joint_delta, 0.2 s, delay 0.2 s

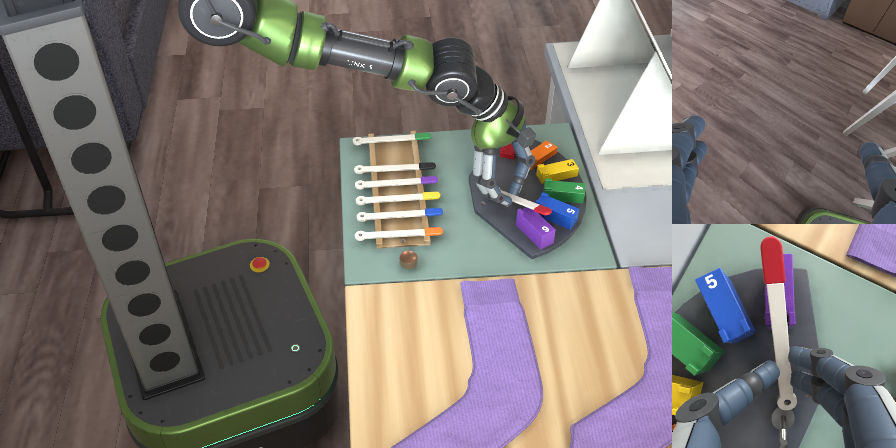R joints 19 -1 71 9 -30 135, 481 -399 824, 2 -35 -94, -98 -20 5, 7, tips 0 -12 144, 12 12 146, -12 12 146. L joints 75 -20 108 54 -110 17, 311 420 991, 69 13 -71, 18 -98 0, 126, tips 0 75 145, 12 -74 147, -12 -74 147. Torso joints 819. Base. Camera -58 -1256 1780, 20 67 -71, 93 -35 -7

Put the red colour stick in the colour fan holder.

R585528565643316448493t500512494i500490496m500490495 L499500500500501501500 B500500500
